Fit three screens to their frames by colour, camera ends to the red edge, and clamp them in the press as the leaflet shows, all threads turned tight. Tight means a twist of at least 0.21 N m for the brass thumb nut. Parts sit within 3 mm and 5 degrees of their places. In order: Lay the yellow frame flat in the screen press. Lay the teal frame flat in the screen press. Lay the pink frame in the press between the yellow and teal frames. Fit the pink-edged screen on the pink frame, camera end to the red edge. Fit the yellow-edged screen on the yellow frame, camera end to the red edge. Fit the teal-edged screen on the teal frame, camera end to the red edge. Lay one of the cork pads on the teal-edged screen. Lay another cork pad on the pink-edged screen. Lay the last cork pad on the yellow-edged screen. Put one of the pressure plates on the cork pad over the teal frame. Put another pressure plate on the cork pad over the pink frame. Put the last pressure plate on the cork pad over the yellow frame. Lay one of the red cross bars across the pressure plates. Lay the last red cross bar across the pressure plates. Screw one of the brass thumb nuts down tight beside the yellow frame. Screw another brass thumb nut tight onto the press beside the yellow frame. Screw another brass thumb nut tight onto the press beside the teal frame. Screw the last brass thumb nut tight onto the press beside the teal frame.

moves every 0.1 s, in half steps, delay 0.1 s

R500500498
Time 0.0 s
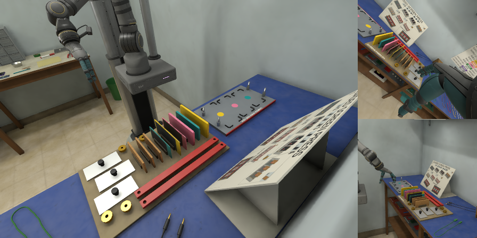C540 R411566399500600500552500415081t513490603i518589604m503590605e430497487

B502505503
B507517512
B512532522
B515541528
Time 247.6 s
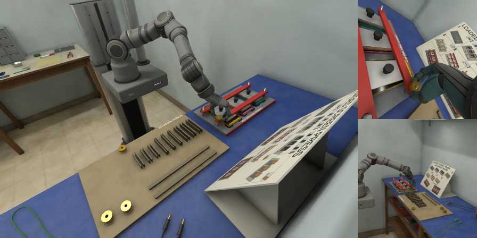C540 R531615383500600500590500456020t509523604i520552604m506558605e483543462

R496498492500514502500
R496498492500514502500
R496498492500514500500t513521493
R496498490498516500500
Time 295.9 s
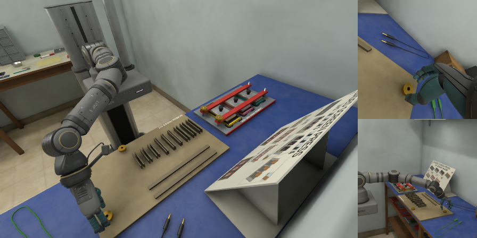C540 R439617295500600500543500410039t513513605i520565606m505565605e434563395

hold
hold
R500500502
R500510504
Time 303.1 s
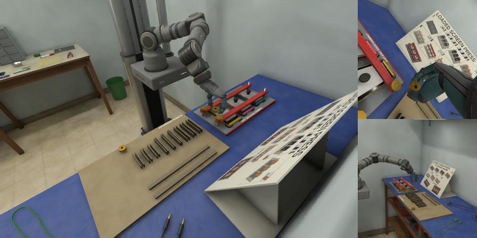C540 R530600382500600500576500435021t513522604i520554605m506557605e518547474

R581498603500470500500t502514496m499493498e518490579
R579498601500470500500e514494579
R579498601500468500500e509498576
R579498601502468500500e505496572
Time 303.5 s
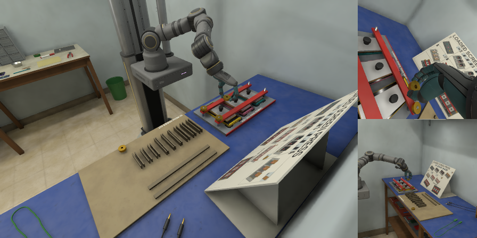C540 R544600400500600499587499450021t514522604i520554605m505557605e520545489

R579500603502468500500
R579500601502468500500
R579500601500468500500
R579498601500470500500e493498560
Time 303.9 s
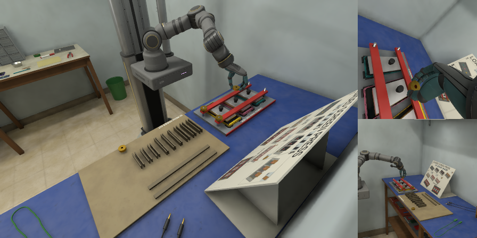C540 R558600418500600500595500468021t514522604i520554605m505557605e520544500

R579498601500470500500e492502554
R579498601502470500500e492506550
R578500599502468500500e492506542
R574504595502470500500e494508536
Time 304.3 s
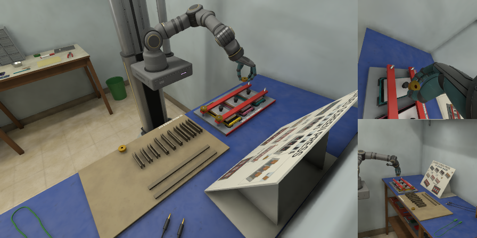C540 R572600436500600500599500486021t514522604i520554605m505557605e519545510

R559518575500476500500
R540532552500484500500
R521536527t500513497
R509530512
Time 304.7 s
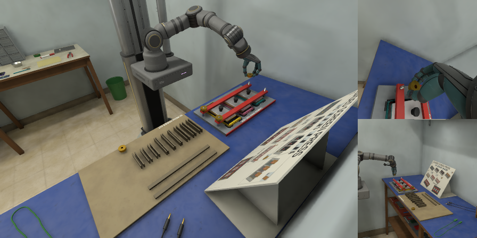C540 R581604447499600500600501497021t514522604i520554605m505557605e519547513

R502520502500498498500
hold
R498504498
hold
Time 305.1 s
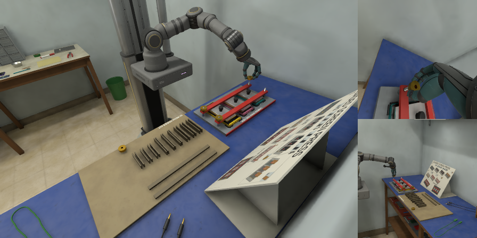C540 R581607448500600500600500498021t513522604i520554605m505556605e519548513

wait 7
R498502498
R500504498
R500508500
R502510500
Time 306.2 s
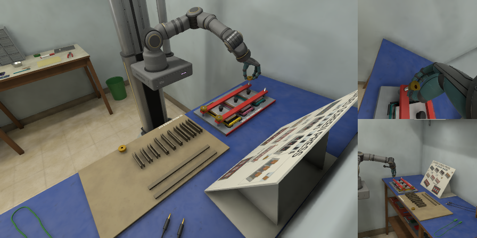C540 R581608448500600500600500498021t513522604i520554605m505556605e519548513

R502510502
R502510500
R500510500
R498512498
